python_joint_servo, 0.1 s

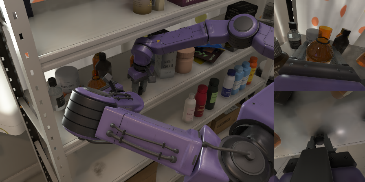R joints 101 -5 57 51 93 80 -150, 616 28 942, 12 -1 -99, -5 -100 0, 31. L joints 108 36 42 105 -25 77 108, 672 204 1017, 99 7 -14, 7 -100 0, 75. Torso joints 785. Camera -35 563 1605, 61 -49 -62, -62 -78 0
right.servo_j([1.765, -0.095, 0.992, 0.893, 1.615, 1.394, -2.613])
right.gripper.move(0.031)
left.servo_j([1.888, 0.637, 0.734, 1.841, -0.441, 1.343, 1.878])
left.gripper.move(0.075)
torso.move(0.785)

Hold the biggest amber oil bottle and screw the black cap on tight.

right.servo_j([1.844, 0.025, 0.999, 1.119, 1.598, 1.354, -2.542])
right.gripper.move(0.021)
left.servo_j([1.963, 0.692, 0.689, 2.045, -0.502, 1.501, 1.811])
left.gripper.move(0.065)
